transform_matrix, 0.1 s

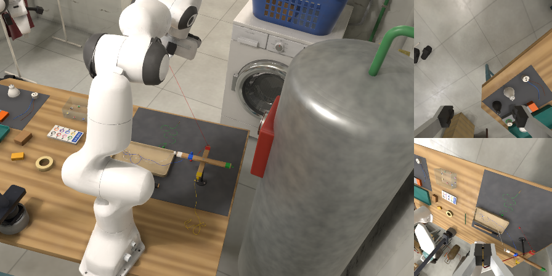R 651 -277 326, -26 29 -92, 32 -87 -36, 1. L 722 419 227, 6 -2 -100, -62 -79 -2, 80. Camera -525 -776 1218, 68 17 -72, 32 -95 7
right matrix: 0.910 0.319 -0.264 0.651 0.390 -0.875 0.287 -0.277 -0.139 -0.364 -0.921 0.326; gripper: 0.001
left matrix: 0.786 -0.616 0.058 0.722 -0.616 -0.787 -0.021 0.419 0.059 -0.019 -0.998 0.227; gripper: 0.080

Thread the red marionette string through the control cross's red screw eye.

right matrix: 0.909 0.324 -0.262 0.666 0.396 -0.869 0.298 -0.257 -0.131 -0.375 -0.918 0.344; gripper: 0.000
left matrix: 0.785 -0.616 0.058 0.722 -0.616 -0.787 -0.022 0.419 0.059 -0.018 -0.998 0.227
